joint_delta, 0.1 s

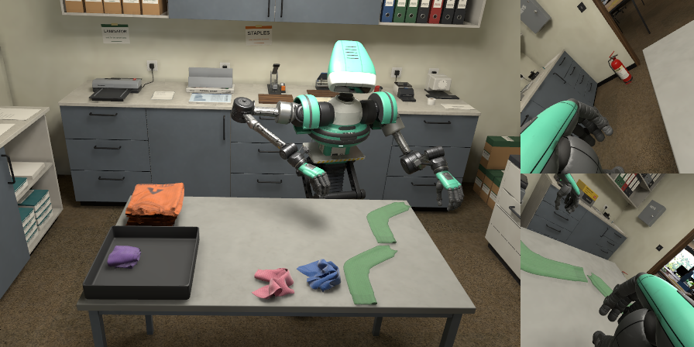R joints 42 101 -49 129 106 -15 -20, 451 -256 137, 30 22 -93, 74 57 37, 21, tips 15 29 124, 21 65 125, 4 65 125, -13 65 122, -28 68 110. L joints 43 19 -17 98 11 -83 24, 636 212 125, 17 2 -98, -98 -10 -17, 42, tips 15 -19 125, 21 -75 125, 4 -75 125, -13 -75 122, -28 -77 109. Torso joints 239. Base. Camera 1965 -940 1012, -87 24 -44, 25 97 3

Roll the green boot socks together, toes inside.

R536529496520538497484501t500501500i500500500m500501501r500500500l500500500 L516490516525494471488501t500500500i500500500r500501500l500500500 T476 B500500500
